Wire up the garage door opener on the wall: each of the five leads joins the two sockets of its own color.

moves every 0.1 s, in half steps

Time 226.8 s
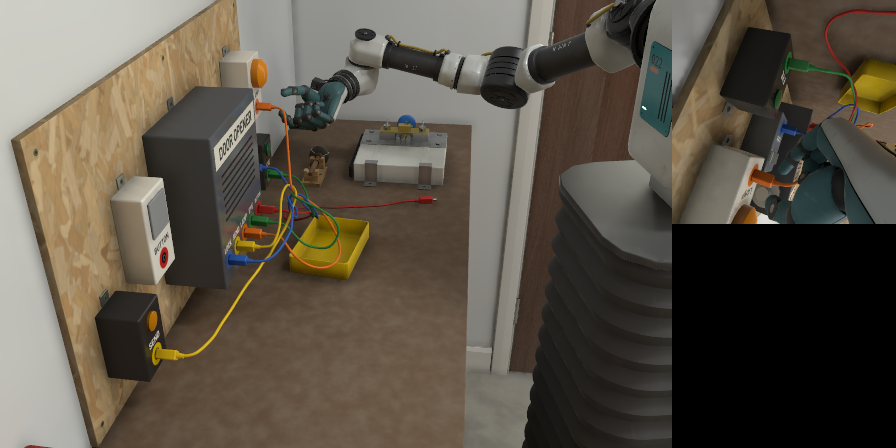C529 R472614582436454438486586451013t514528624i515568625m506544571r490540564l478539556e580606588

R543486515549482541500m500500502
R544488511553478546500m500500502r500500502l501500502
R548488509554474549500i500499500m500500502
R550490505554470549500m500500502l500500502
R552494502554466549500
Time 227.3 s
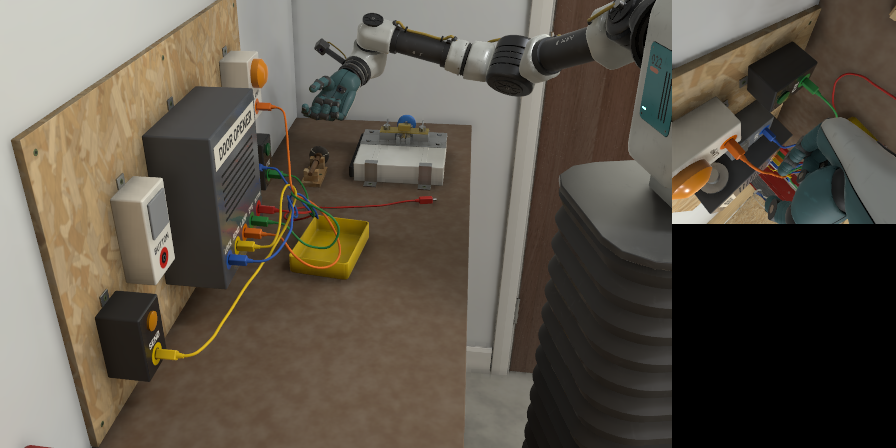C529 R484613584469470410456589485012t514528624i515566625m506544573r490540566l478539559e584601592

R554498499551464550500l500500501
R558500496548460547500
R562504494545458548500
R565508494543454547500
R572512491540452547500
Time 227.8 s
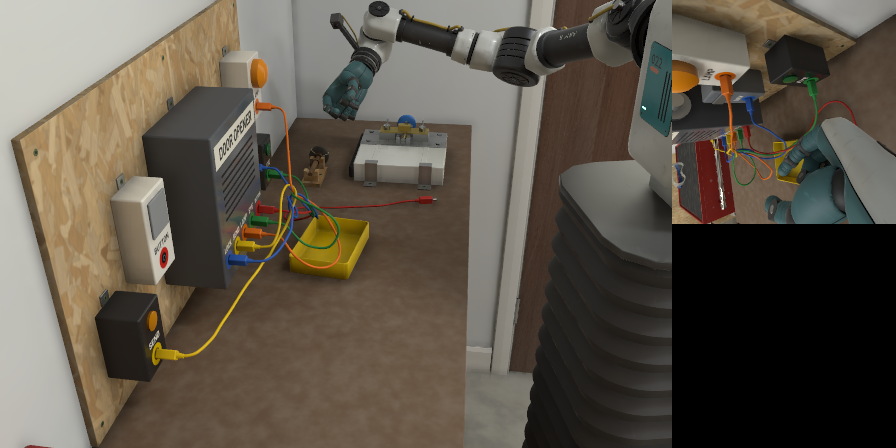C529 R500616583510504401426568495012t514528624i515566625m506544574r490540566l478539559e588598596

R576516489537448545500
R581520488534446545500
R587524487530442545500
R594526487527440543500
R600530486522440542500
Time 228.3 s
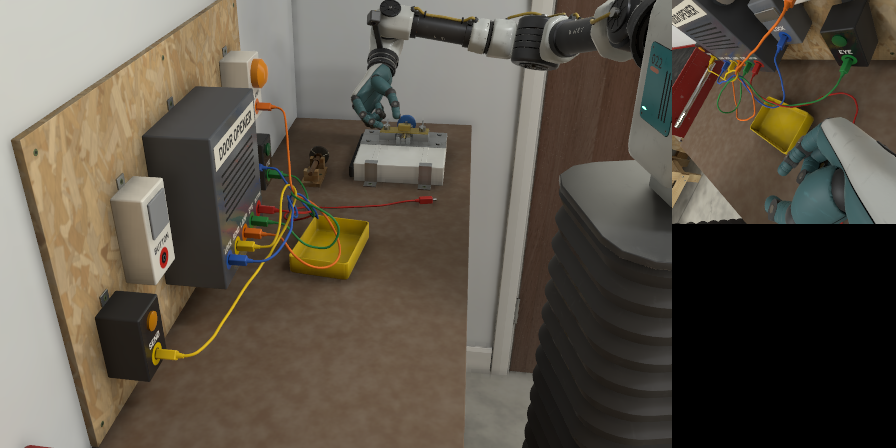C529 R523624581546539420414540470012t514528624i515566625m506544574r490540566l478539559e597592601

R602532486519442540500
R591526488512450532500
R573518492509460523500
R544508496505476513500
hold
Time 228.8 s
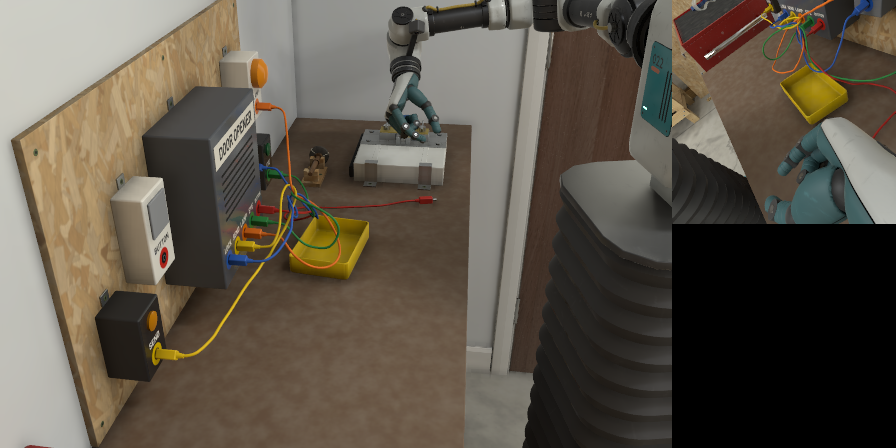C529 R541630581559556442421526445012t514528624i515566625m506544574r490540566l478539559e605575607

hold
hold
hold
R502496497 B500500501
B499496509
B496488525
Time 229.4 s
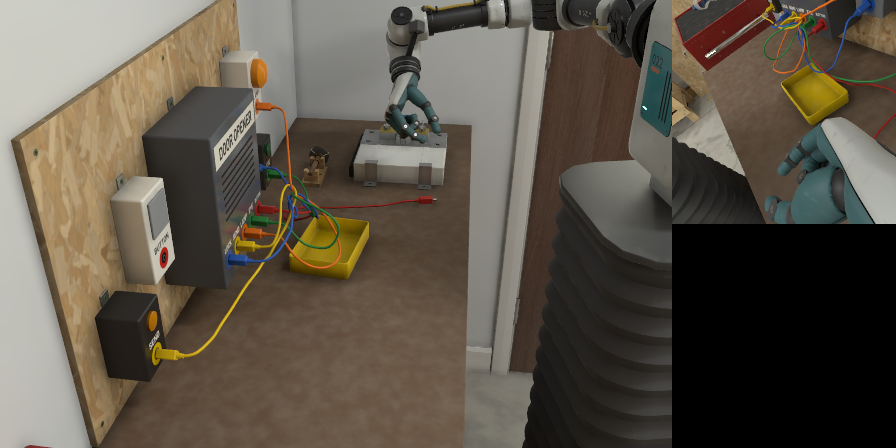C529 R540630580559557443421526444012t514528624i515566625m506544574r490540566l478539559e604574607

B494480542
B492474555
B492469564
B491467568
B492469566
